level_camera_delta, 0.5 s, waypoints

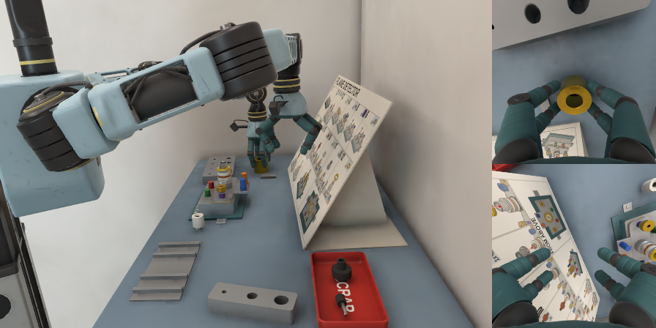R 81 256 863, 0 100 0, -91 0 42, 61, tips 19 -38 120, 19 38 120, -19 38 120, -19 -39 120. L 18 385 1207, 0 100 0, 26 -1 97, 36, tips 19 26 131, 19 -27 131, -19 -26 131, -19 26 131. Base. Camera 423, -2 31 95, 100 8 0

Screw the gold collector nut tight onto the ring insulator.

R500500500500500500501t500500500i500500500m500500500r500500500 L500500500500500500476t500474490i500536484m500536485r500463484 B500500500
